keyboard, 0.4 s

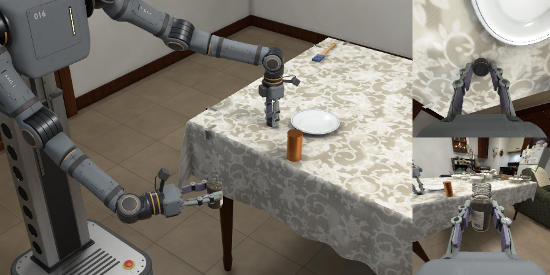R -20 974 1248, 96 0 29, 29 0 -96, 41. L 191 1064 1764, 0 100 0, 36 0 -93, 37. Camera 1088, -2 54 84, 100 4 0

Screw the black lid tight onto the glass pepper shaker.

R> x9 L> a2 r38 s9 k1 q8 x9
